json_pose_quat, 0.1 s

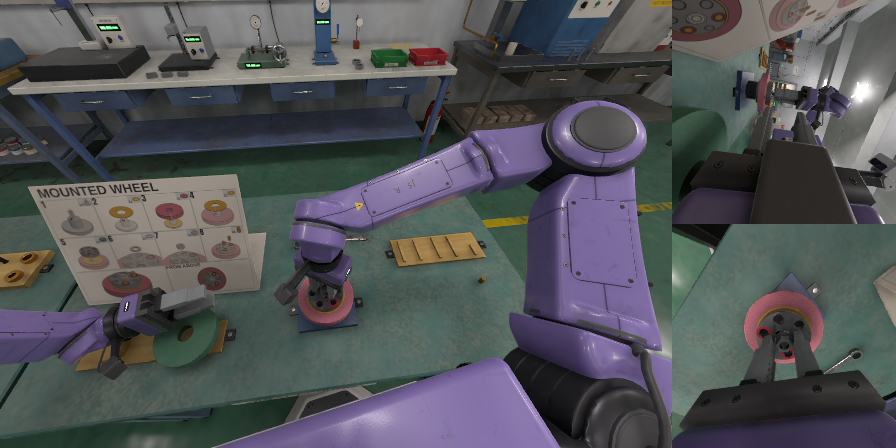R 336 -49 116, 0 0 -100, 65 76 0, 28. L 371 195 127, 10 -100 0, 0 0 100, 32. Base. Head -14 50. Camera 124 -19 584, 62 -16 -77, -25 -97 0
{"right": {"position": [0.336, -0.049, 0.116], "rotation": [0.001, 0.347, 0.938, 0.001], "gripper": 0.028}, "left": {"position": [0.371, 0.195, 0.127], "rotation": [0.706, 0.706, 0.035, 0.034], "gripper": 0.032}, "base": [0.000, 0.000, 0.000], "head": [-0.251, 0.879]}

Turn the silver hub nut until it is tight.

{"right": {"rotation": [0.001, 0.084, 0.996, 0.002]}}
